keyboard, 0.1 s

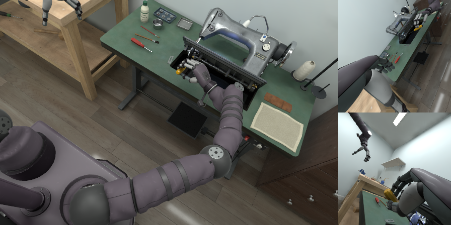R 161 759 650, -63 52 58, -28 -85 45, 16, tips 13 26 139, 21 57 140, 3 56 141, -13 52 136, -27 53 120. L -351 622 742, 0 100 0, -87 0 -49, 114, tips 15 25 137, 21 -109 140, 4 -110 141, -13 -110 136, -28 -109 119. Camera 1646, 12 87 48, 99 -14 0

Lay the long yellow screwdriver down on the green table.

R> i1 j1 x15
